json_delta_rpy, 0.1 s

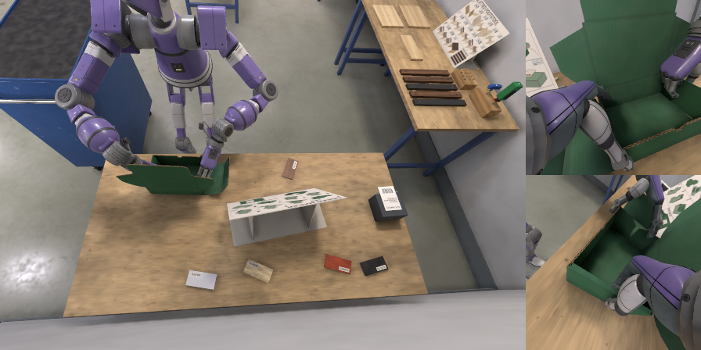R 521 -117 45, -2 -24 -97, 11 96 -24, 2, tips 15 34 123, 17 56 122, 6 46 62, -10 43 55. L 501 91 71, 1 -47 -88, -99 10 -7, 96, tips 15 19 119, 21 -111 121, 7 -116 121, -15 -110 120. Base. Camera 1019 259 1039, -44 10 -89, 8 99 8

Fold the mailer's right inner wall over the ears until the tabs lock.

{"right": {"position": {"x": 0.1, "y": 0.2, "z": -0.9}, "grip": 0.00}, "left": {"ring": {"ring_x": -0.1, "ring_y": 2.3, "ring_z": 1.2}}}
